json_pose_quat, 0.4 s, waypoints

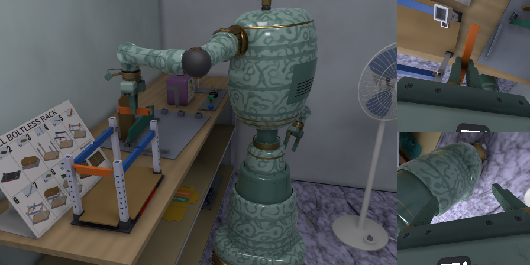R 77 -342 599, 0 49 -87, 1 -87 -49, 110. L 206 579 1061, 1 0 -100, 55 -83 0, 11. Base. Camera -886 1314 1566, 65 -63 -42, -71 -71 -2
{"right": {"position": [0.077, -0.342, 0.599], "rotation": [0.256, -0.967, -0.004, 0.001], "gripper": 0.110}, "left": {"position": [0.206, 0.579, 1.061], "rotation": [0.001, -0.957, -0.289, -0.003], "gripper": 0.011}, "base": [0.000, 0.000, 0.000]}

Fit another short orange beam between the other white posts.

{"right": {"rotation": [0.253, -0.967, -0.005, -0.001]}, "left": {"position": [0.168, 0.617, 1.071], "rotation": [0.000, -0.961, -0.276, -0.003], "gripper": 0.000}, "base": [-0.001, 0.000, 0.000]}
